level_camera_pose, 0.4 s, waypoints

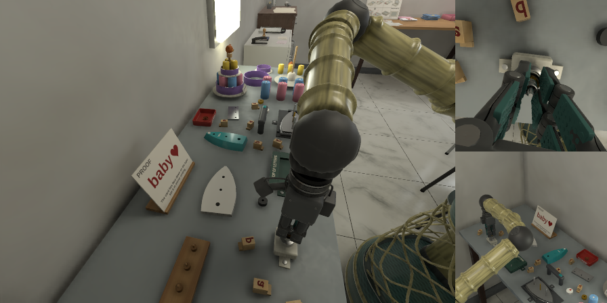R 126 405 223, -1 100 0, 40 0 92, 14. Camera 1279, -1 65 76, 100 2 0
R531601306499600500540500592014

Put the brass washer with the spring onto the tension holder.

R531601305499600500540500592026
